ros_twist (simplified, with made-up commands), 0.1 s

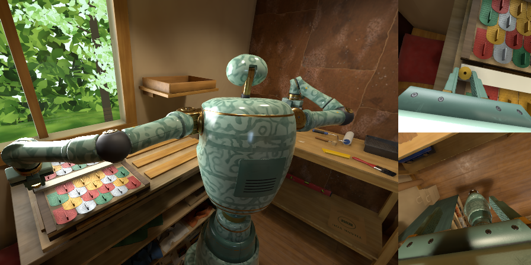R 337 -431 241, 1 1 -100, -86 -50 -1, 110. L 24 817 85, 39 29 -87, 58 -81 -1, 27. Base. Camera -611 336 567, 90 -19 -40, -18 -98 6

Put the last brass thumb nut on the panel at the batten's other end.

right_twist: {linear: {x: 0.000, y: 0.000, z: 0.000}, angular: {x: 0.00, y: 0.00, z: 0.00}}
right_gripper: {position: 0.110}
left_twist: {linear: {x: 0.007, y: -0.003, z: -0.012}, angular: {x: 0.00, y: 0.00, z: 0.00}}
left_gripper: {position: 0.000}
cmd_vel: {linear: {x: 0.000, y: 0.000}, angular: {z: 0.00}}
